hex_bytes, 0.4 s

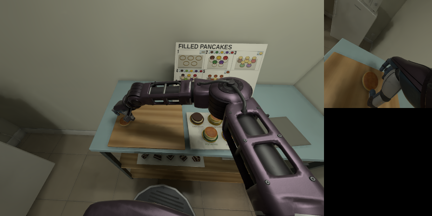R -172 459 316, 0 100 0, -92 0 40, 35, tips 13 7 93, 12 72 94, 5 36 62, -8 34 55, -18 33 50. Base. Camera 507, 0 78 63, 100 0 0

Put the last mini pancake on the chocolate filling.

8168518B4800800800909800800800800800800800800800800800800800800800800800800
